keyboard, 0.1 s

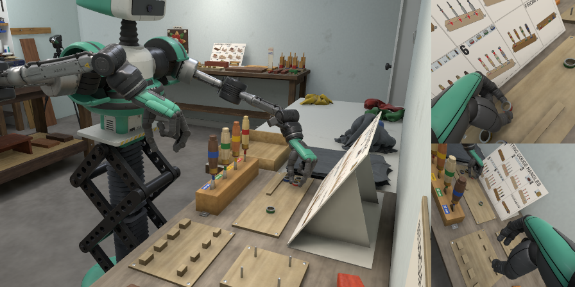R -115 270 794, 0 100 0, 99 0 14, 34, tips 15 22 125, 24 71 126, 6 71 126, -10 41 66, -21 39 59. L 257 490 1076, -22 95 -20, -68 -1 73, 7, tips 15 -31 124, 15 -62 125, 7 -44 65, -10 -42 57, -22 -42 52. Base. Camera 524, 0 32 95, 100 0 0

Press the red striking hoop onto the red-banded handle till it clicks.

R> x1 L> x7
